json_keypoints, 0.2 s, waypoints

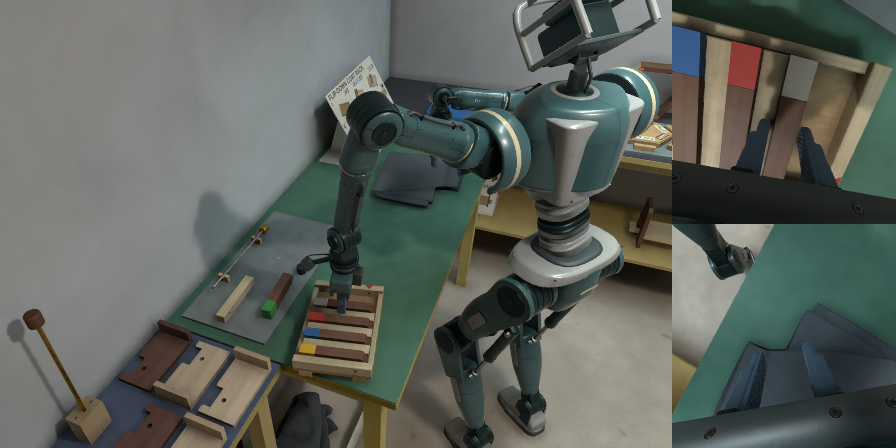R 428 8 141, -19 3 -98, 14 99 0, 40. L 124 547 64, 2 3 -100, 77 -64 0, 31. Base. Camera -663 980 989, 70 -38 -60, -50 -87 -3
{"right": {"points": [450.3, 4.5, 258.7, 423.6, -22.1, 140.8, 432.3, 37.6, 140.8]}, "left": {"points": [121.9, 543.0, 183.7, 144.2, 530.2, 63.7, 104.7, 563.1, 63.8]}, "base": [0.0, 0.0, 0.000]}

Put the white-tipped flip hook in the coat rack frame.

{"right": {"points": [450.3, 4.6, 258.7, 423.6, -22.0, 140.8, 432.3, 37.7, 140.8]}, "left": {"points": [122.0, 542.5, 182.7, 147.7, 526.7, 62.7, 101.4, 565.5, 62.8]}, "base": [-0.1, 0.1, 0.000]}
